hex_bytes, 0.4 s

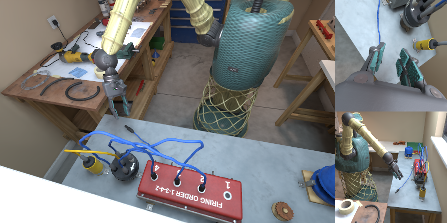R -256 540 430, 6 89 -46, -83 -21 -52, 40. Base. Camera 1536, -6 79 61, 100 8 0

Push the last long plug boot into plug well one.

5F27BE9AA9D3551643A43800800800
